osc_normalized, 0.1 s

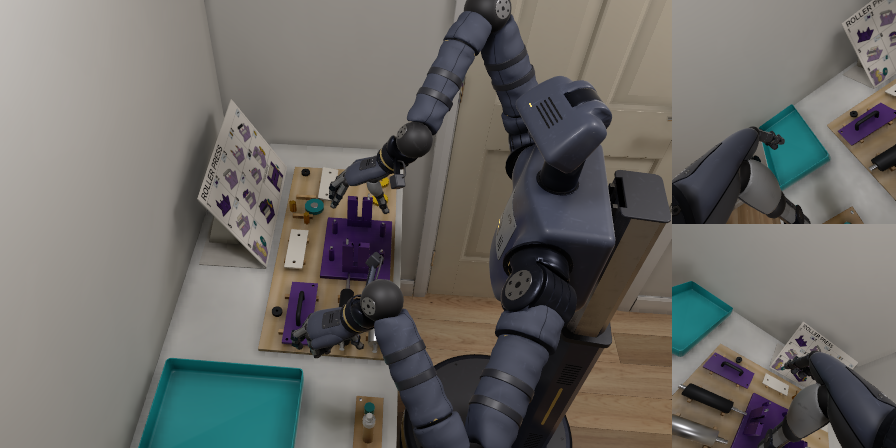R 441 -17 1157, 0 0 -100, 100 0 0, 96, tips 15 -12 123, 21 106 124, 4 106 125, -13 107 122, -28 104 102. L 442 308 1095, -4 -9 -100, -99 -9 5, 96, tips 15 12 123, 23 -106 124, 6 -106 125, -10 -40 66, -21 -39 60. Base. Camera 293 947 2147, 14 -67 -73, -98 -20 0

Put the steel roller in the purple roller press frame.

[0.000, 0.000, 0.000, 0.000, 0.000, 0.000, -1.00, 0.000, 0.000, 0.000, 0.000, 0.000, 0.000, 0.000, 0.000, 0.000, 0.000, 0.000, 0.000, 0.000, 0.000, 0.000, 0.051, -0.089, -0.040, 0.009, 0.005, 0.000, -1.00, 0.000, 0.000, 0.000, 0.000, 0.000, 0.000, 0.000, 0.000, 0.000, 0.000, 0.000, 0.000, 0.000, 0.000, 0.000, 0.000, 0.000, 0.000]
